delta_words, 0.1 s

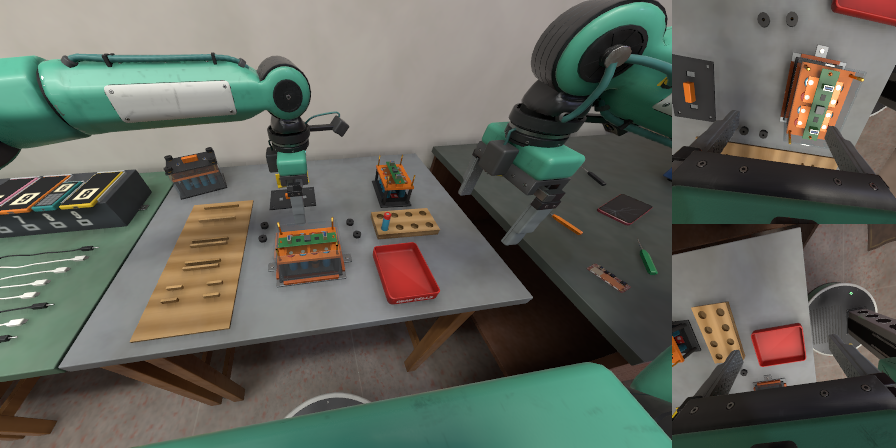R 247 241 275, 0 100 -1, 14 -1 -99, 110. L -79 300 377, 0 100 1, 15 1 -99, 110. Base. Head -8 45. Camera 456, 0 71 71, 100 0 0

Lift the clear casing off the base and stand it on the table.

R right 0 L right 13 up 6 near 41 tipaway 0 B500500500 E501500
